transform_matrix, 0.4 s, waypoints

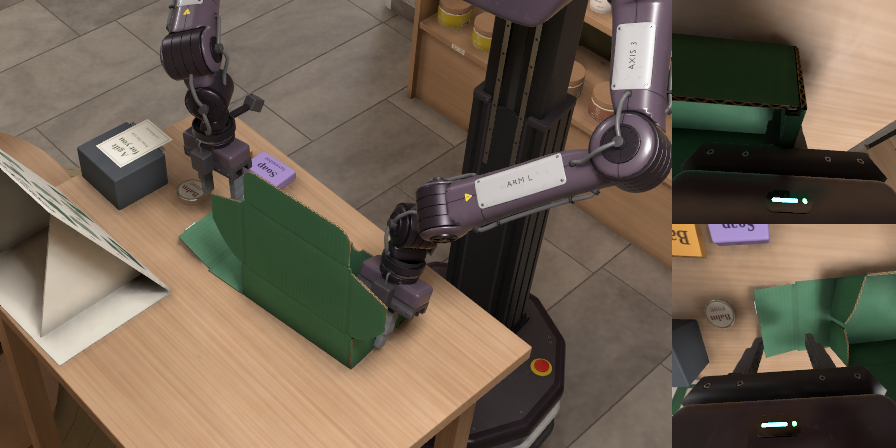R 463 -234 103, 0 8 -100, 0 100 8, 60. L 475 113 19, 38 0 -92, 0 100 0, 9. Base. Camera 1365 726 1385, -55 -43 -72, -64 76 3
right matrix: -1.000 -0.002 0.002 0.463 -0.002 0.997 0.075 -0.234 -0.002 0.075 -0.997 0.103; gripper: 0.060
left matrix: -0.923 -0.001 0.384 0.475 0.000 1.000 0.003 0.113 -0.384 0.003 -0.923 0.019; gripper: 0.009
base: 0.000 0.000 0.000

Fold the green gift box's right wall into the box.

right matrix: -1.000 -0.002 -0.002 0.465 -0.003 0.999 0.049 -0.254 0.002 0.049 -0.999 0.099; gripper: 0.020
left matrix: -0.913 0.005 0.408 0.472 0.004 1.000 -0.003 0.113 -0.408 -0.001 -0.913 0.002; gripper: 0.008
